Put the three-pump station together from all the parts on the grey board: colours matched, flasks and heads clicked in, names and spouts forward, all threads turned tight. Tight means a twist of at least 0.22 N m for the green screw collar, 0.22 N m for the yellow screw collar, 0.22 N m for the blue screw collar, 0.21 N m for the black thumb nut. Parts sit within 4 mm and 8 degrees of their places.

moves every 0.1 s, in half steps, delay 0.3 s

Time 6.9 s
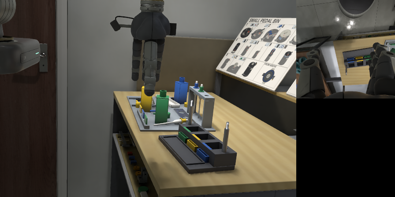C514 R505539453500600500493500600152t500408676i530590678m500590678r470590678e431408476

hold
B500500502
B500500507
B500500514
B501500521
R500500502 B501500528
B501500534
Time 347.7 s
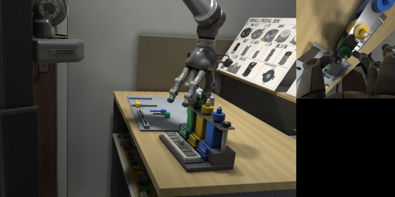C514 R549564510496600496431495428045t500463676i530614666m500532678r470613666e487434557

Ri500503497r500503497
Rt500504500i500502498m500495500r500502498
Rt500505500
R500500500500502500500
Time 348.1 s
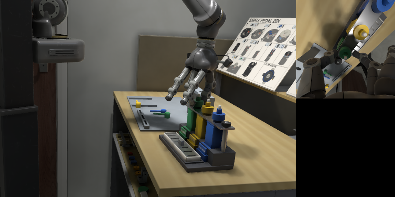C514 R549564510496600496431495428043t500465676i530623658m500532678r470624658e487434557

Rt500504500m500495500
Rt500501500m500499500
Rt500508498i500497503m500488496r500502498
R500500500500502500500t500516495i500494505m500476491r500499501
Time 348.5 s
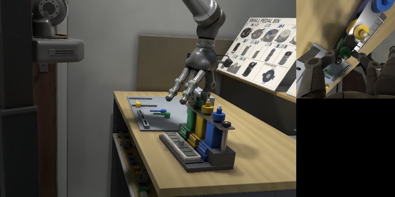C514 R549564510496600497430495429035t500469676i530625657m500528678r470620661e487434557

R500500500500504500500t500522492i500493506m500468486r500495504
R500498500500510500500i500492506r500494505
R500498500500516500500t500522492i500492506m500468486r500493505
R500498500500524500500i500492506r500493505
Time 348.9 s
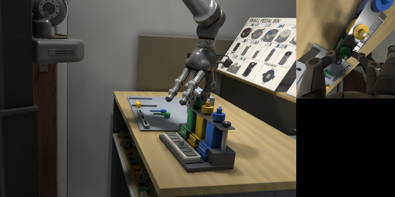C514 R549564510496600497429495430031t500471675i530620661m500525677r470618663e487435557

R500498500500532500500i500492505r500494504
R500498500500536500500i500492505r500494504
R500498500500536500500i500492505
R500498500500534500500i500492505r500497502
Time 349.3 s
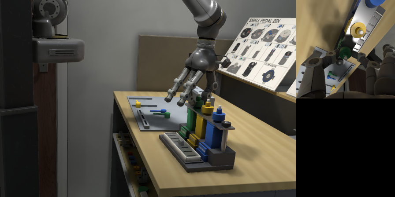C514 R549564510496600497418495444030t500471675i530610668m500525677r470609669e488436559

R500498500500528500500i500491504
R500498500500518500500
Ri500495502
hold
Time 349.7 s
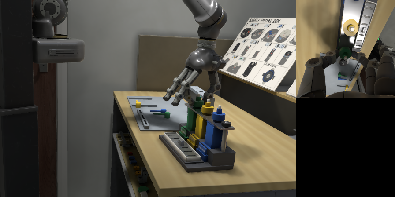C514 R549564510495600499406495466030t500471675i530600674m500525677r470605672e489438561

hold
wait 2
R500496500
hold
hold
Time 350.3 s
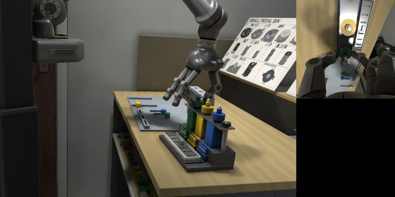C514 R549564510495600499405495469030t500471675i530595676m500525677r470605672e489438561

R500496500500516500500
R500496500500530500500
R500496500500522500500
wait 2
Rt500516495m500475491
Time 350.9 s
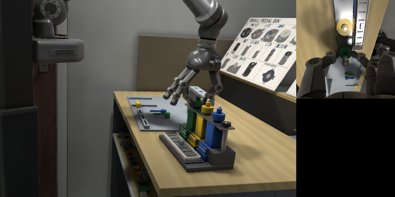C514 R549564510495600499402495482030t500471675i530595676m500525677r470605672e490439563

Rt500506499m500491498
Rt500499500m500501500
Rt500498500m500502500
Rt500497499m500502499
Rt500496499m500503499
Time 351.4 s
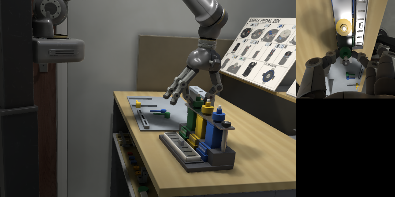C514 R549564510495600500402495483033t500470676i530595676m500527678r470605672e490439563

R498500500t500497500
Ri500505497m500503500r500504498
Ri500516492r500510493
Ri500517491m500502501
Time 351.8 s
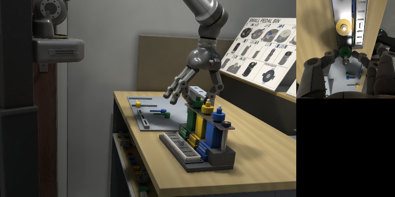C514 R549563510495600500402495483040t500466675i530595676m500530677r470605672e490439563

R500502500i500519488r500514489
Rt500499500i500514489r500513489
Ri500511491
Rr500508493
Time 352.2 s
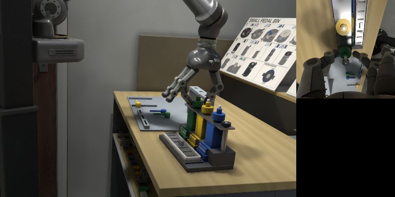C514 R549564510495600500402495483043t500466675i530613666m500532678r470613667e490439563

Rr500506494
Rr500505496
R498500500500476500500i500501499r500504496
R498500498500434498500e488478472
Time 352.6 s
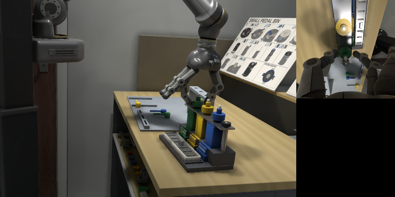C514 R549564510495600500402495483044t500465675i530624658m500533678r470622660e490439563

R500500498500404498500
R500498500500396500500
R500498502500420500500
R500500502500462500500r500503497
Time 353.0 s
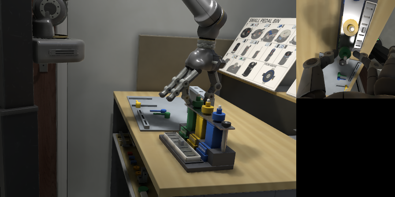C514 R549564510496600497418495443044t500465675i530624657m500533678r470622660e488435558

hold
Rr500505496
hold
Rt500504501m500495500r500503497
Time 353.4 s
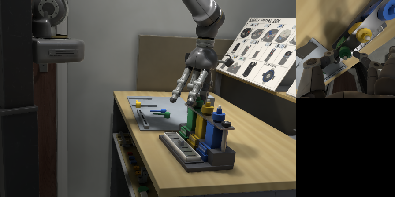C514 R549564510497600496445495417044t500465675i530625657m500533678r470621660e486433555

hold
Rt500505500m500495500
Rt500506500m500495500
R500500500500502500500t500501500m500495500
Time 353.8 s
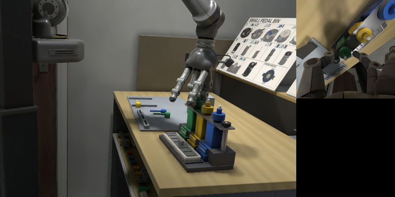C514 R549564510497600496444495417039t500467676i530625657m500529678r470625657e486433555

Rt500502499m500498499
R500500498500502500500t500509497i500497503m500487495r500496503
R500500500500504500500t500518494i500493506m500475490r500493506
R500498500500508500500t500523492i500493506m500468486r500493506
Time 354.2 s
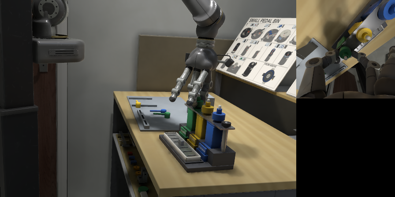C514 R549564510497600496443495418034t500469676i530625657m500527679r470625657e486433555

R500498500500516500500i500492506r500492506
R500498500500528500500t500522492i500492506m500468487r500492506
R500498498500540500500i500492506r500492506
R500498498500546500500i500492505r500492505
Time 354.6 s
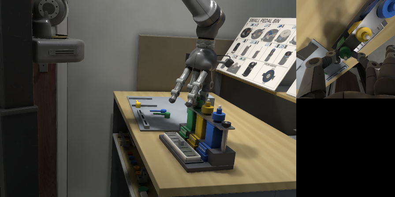C514 R549564510497600496438495422030t500471676i530617663m500525677r470617663e487434555

R500498500500548500500i500492505r500492505
R500498500500542500500i500492505r500492505
R500498500500532500500i500492505r500492505
R500498500500520500500r500493504
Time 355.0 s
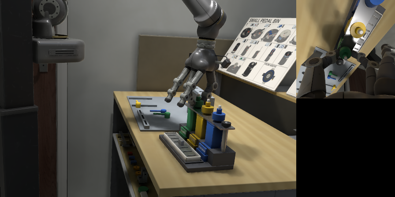C514 R549564510496600498416495447030t500471676i530607670m500525677r470607670e488436559

hold
hold
R500498498500502500500
hold
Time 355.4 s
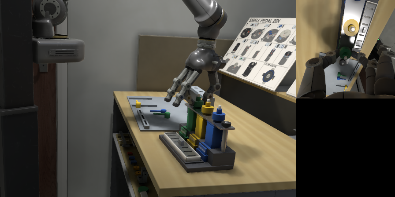C514 R549564510495600499409495460030t500471675i530599675m500525677r470598675e489437560

Rt500511497m500483495
Rt500501500m500499500
Rt500498500m500501500
Rt500497500m500502500
Rt500497499m500503499
Rt500496500i500507496m500506500r500508496
R498500502i500514491r500516491
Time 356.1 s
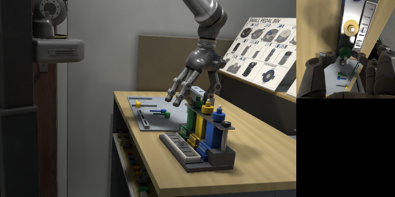C514 R549564510495600499408495461034t500469676i530599675m500527678r470598675e489437560

Rt500498500i500515490r500515490
Ri500514490r500511492
Rt500505500i500514489m500495500r500514489
Rt500505500
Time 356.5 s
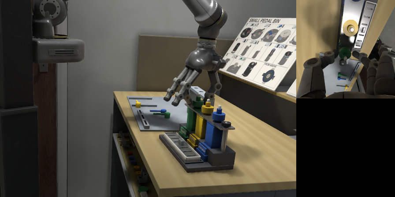C514 R549564510495600499408495461043t500465676i530608669m500532678r470609669e489437560

R500500500498502500500m500495500
Rt500501500m500495500
Rt500499500m500495500
Rt500501500m500499500
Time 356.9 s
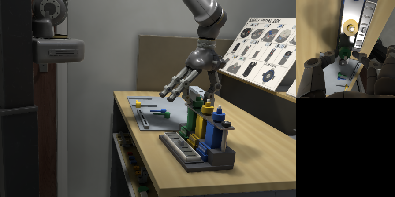C514 R549564510495600499408495461037t500468676i530623658m500528678r470623658e489437561

R500498500500502500500t500509498i500497502m500488496r500499500
R500500500500504500500t500517495i500493506m500477491r500496503
R500500500500508500500t500523492i500492506m500468486r500493506
R500498500500516500500i500492506r500493505
